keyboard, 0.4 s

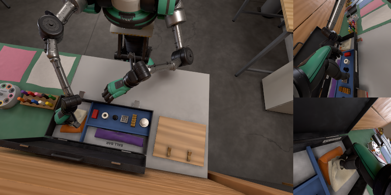R -409 824 161, 1 100 4, -91 2 -42, 0, tips 16 41 125, 18 53 126, 6 45 62, -10 43 56, -22 42 51. L -141 688 275, -14 99 -5, 95 15 27, 69, tips 15 -5 125, 21 -89 126, 4 -89 125, -13 -90 122, -28 -92 108. Base. Camera 1687, 1 94 35, 100 -1 0

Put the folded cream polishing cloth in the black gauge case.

R> a2 w1 k1 e12 j1
